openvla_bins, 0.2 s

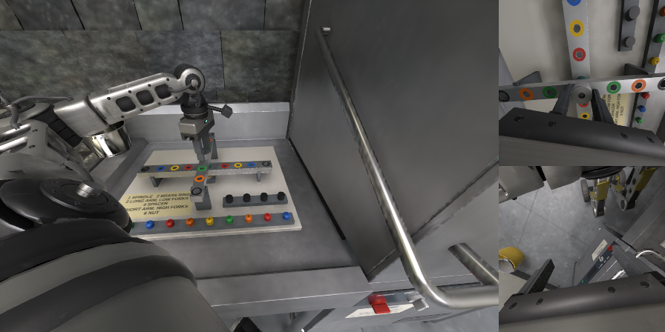R 324 179 -33, 0 79 62, -77 -40 51, 110. L -142 -41 524, 0 79 61, -24 60 -77, 35. Base. Head 40 38. Camera 418, 0 -79 -62

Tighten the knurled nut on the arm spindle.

128 128 128 128 128 128 255 128 128 128 128 165 157 67 128 128 128 128 128
